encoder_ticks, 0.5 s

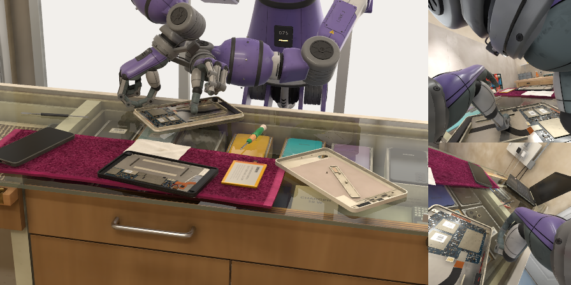R joints 135 38 -124 97 65 -87 124, 573 -266 -1, 3 -6 -100, 47 -88 7, 0, tips 18 40 106, 20 51 108, 7 44 67, -10 42 59. L joints 83 -9 -79 75 144 102 -71, 609 -108 46, 82 7 -57, -45 -54 -71, 49, tips 13 -2 120, 15 -89 124, 6 -43 74, -10 -40 66. Torso joints 421. Camera 1964 187 538, -90 -18 -39, -20 98 2
3580,2477,637,3154,2793,1061,3456,0,18,40,106,20,51,108,7,44,67,-10,42,59,2992,1943,1144,2903,3687,3206,1240,49,13,-2,120,15,-89,124,6,-43,74,-10,-40,66,421

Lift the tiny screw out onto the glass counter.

3576,2475,637,3152,2791,1063,3458,0,18,42,105,20,48,106,7,44,67,-10,42,59,2990,1943,1139,2899,3686,3204,1241,59,9,8,118,15,-89,124,6,-43,74,-10,-40,65,420
